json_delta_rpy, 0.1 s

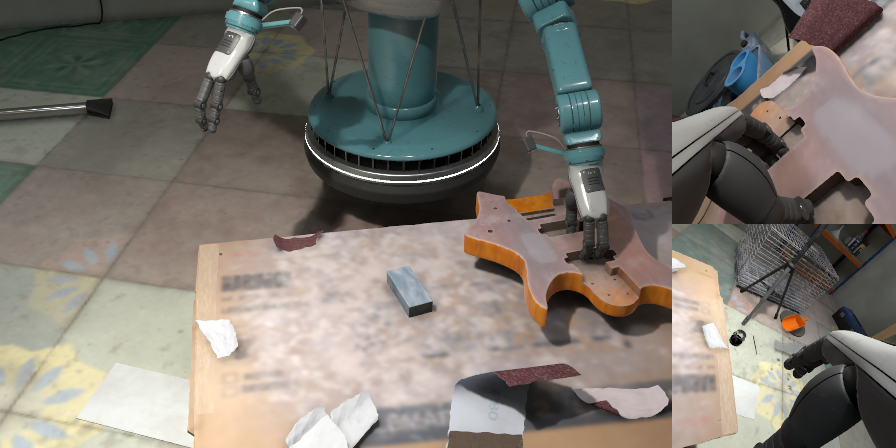R 586 47 530, 0 0 -100, 100 0 0, 96, tips 15 -12 123, 21 106 124, 4 106 125. L 331 597 338, -3 -4 -100, -62 -79 5, 43, tips 16 -20 124, 22 -78 125, 5 -79 125. Camera 1455 986 1229, -62 -51 -60, -62 78 -3

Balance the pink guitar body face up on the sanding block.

{"right": {"position": {"x": 0.0, "y": 0.1, "z": 0.0}}, "left": {"position": {"x": 10.7, "y": -10.2, "z": 1.2}, "rotation": {"roll": -0.7, "pitch": 0.4, "yaw": 1.1}, "grip": 0.30}}
